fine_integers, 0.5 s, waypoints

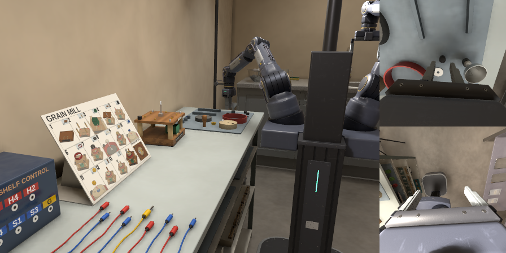R 403 -189 399, 0 0 -100, 0 -100 0, 110. L 517 527 63, -1 0 -100, 98 -18 0, 36. Base. Camera -1413 76 474, 90 33 -27, 35 -94 0
40316,-18937,39920,-31412,19,25,11000,51720,52678,6342,-24098,-20145,102,3596,0,0,0

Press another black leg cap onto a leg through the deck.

40303,-18916,39928,-31419,19,12,11000,51653,52765,4871,-24123,-20147,36,3596,11,1,1
